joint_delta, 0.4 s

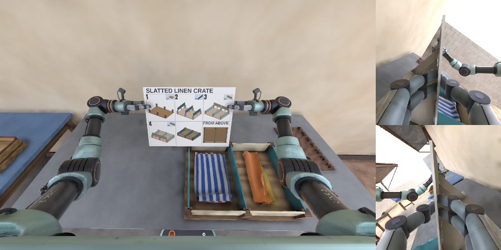R joints 41 23 59 109 -101 41, 595 -200 318, 0 100 0, 87 0 -50, 0, tips 0 -9 145, 12 4 146, -12 5 146. L joints 41 21 59 108 -101 41, 597 189 317, 0 -100 0, -87 0 50, 0, tips 0 7 144, 12 -6 146, -12 -7 146. Torso joints 722. Base. Head 0 48. Camera 131 1 702, 67 0 -74, 0 -100 0

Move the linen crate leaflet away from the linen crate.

R500501501501500501501t500527483i500477487m500479488 L500501500502499500500t500474484i500522488m500521488 B442608500
